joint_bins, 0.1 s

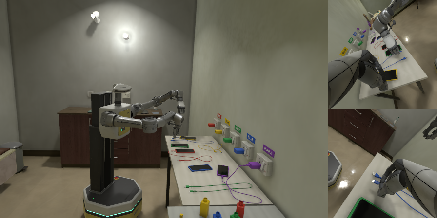R joints 88 27 -69 92 109 -63 -32, 560 139 45, 0 -3 -100, -35 93 -3, 0, tips 19 45 123, 20 60 124, 7 47 73, -11 45 64. L joints 48 90 -17 115 116 -76 -14, 539 369 204, 0 -2 -100, -56 83 -1, 0, tips 18 -39 122, 19 -64 124, 7 -47 80, -11 -44 71. Torso joints 519. Base. Camera 1076 -1718 690, -32 93 -19, 94 33 4

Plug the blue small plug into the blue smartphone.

132 135 122 138 115 140 166 0 128 129 127 128 127 127 128 128 128 128 128 128 144 121 115 129 116 110 153 2 128 128 128 128 128 128 128 128 128 128 128 128 128 128 128 128
